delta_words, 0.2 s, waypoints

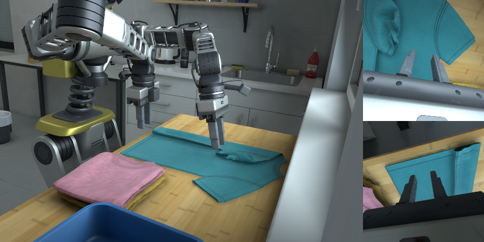R -95 308 904, 4 100 9, 42 -9 90, 30. L 118 308 772, 20 97 -16, -43 -6 -90, 34. Base. Camera 386, 2 31 95, 100 -6 0

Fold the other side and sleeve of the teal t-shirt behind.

R left 3 up 8 near 10 tipaway 0 L left 4 up 8 away 2 tipaway 0 B500500500
